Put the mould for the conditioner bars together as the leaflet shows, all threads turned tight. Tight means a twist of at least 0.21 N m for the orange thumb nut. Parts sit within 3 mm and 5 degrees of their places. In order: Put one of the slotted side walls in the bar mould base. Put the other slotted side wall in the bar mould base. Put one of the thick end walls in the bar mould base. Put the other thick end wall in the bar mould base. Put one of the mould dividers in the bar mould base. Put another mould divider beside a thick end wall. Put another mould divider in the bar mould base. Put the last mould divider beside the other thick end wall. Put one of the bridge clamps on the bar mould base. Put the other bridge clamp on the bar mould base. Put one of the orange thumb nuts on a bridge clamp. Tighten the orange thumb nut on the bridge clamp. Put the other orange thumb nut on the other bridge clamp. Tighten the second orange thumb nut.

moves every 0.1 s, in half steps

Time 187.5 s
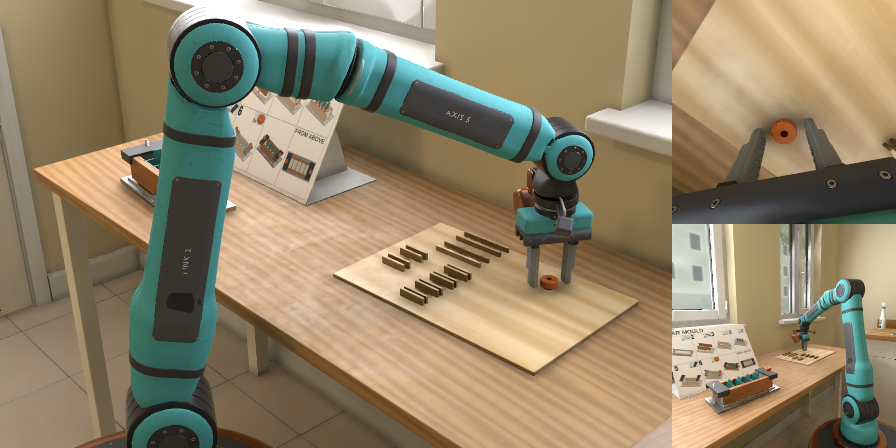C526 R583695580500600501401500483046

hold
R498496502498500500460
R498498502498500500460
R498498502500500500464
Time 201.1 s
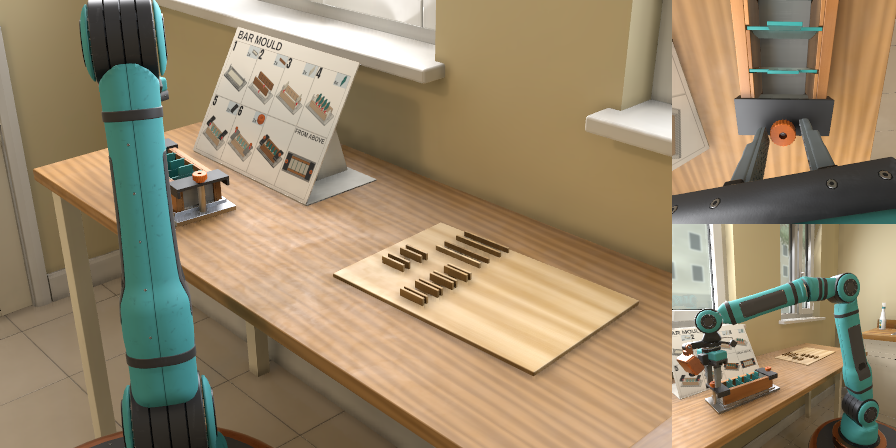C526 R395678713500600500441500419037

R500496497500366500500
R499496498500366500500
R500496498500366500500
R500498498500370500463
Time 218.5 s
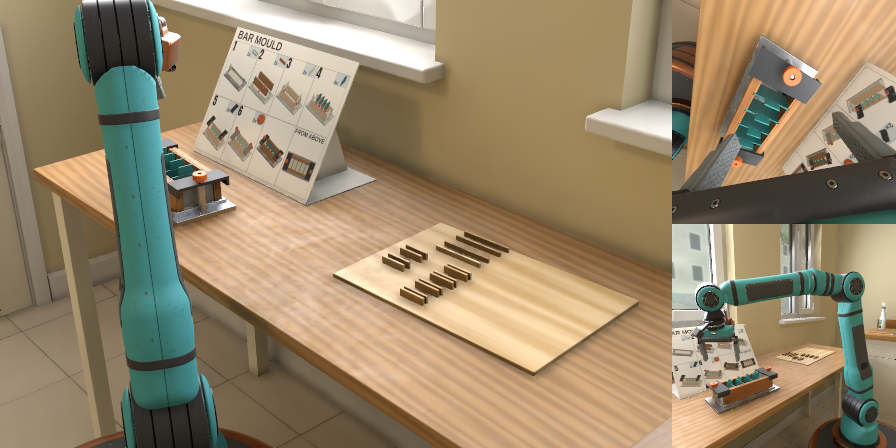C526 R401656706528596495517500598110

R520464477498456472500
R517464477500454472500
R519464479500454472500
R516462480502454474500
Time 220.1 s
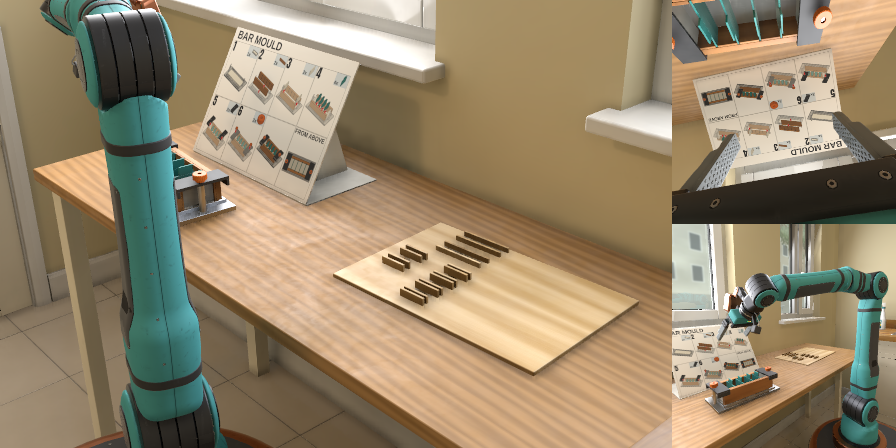C526 R410636697555569548434500575110

hold
hold
hold
hold
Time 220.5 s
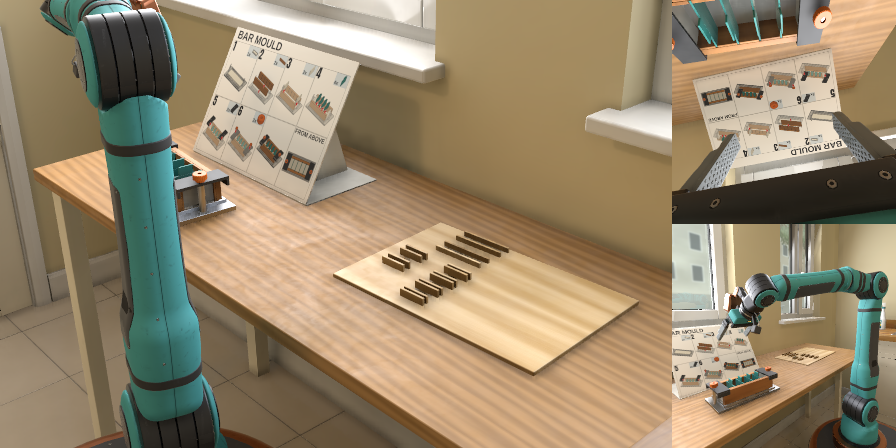C526 R410636697555569548434500575110

hold
hold
hold
hold
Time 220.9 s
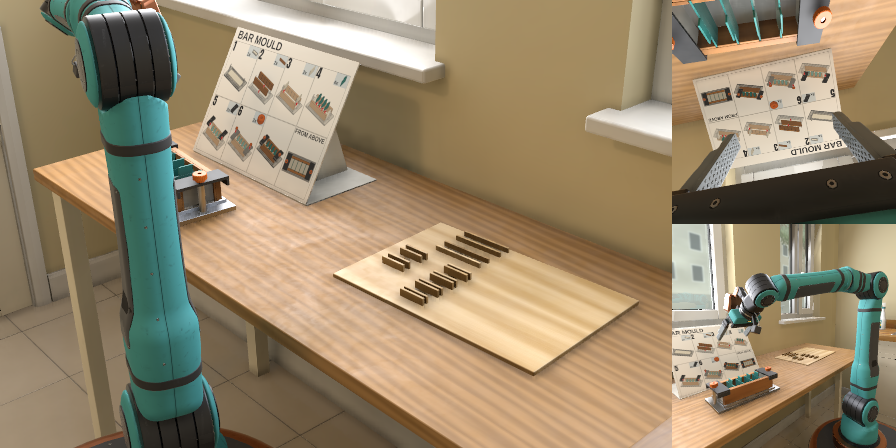C526 R410636697555569548434500575110

done
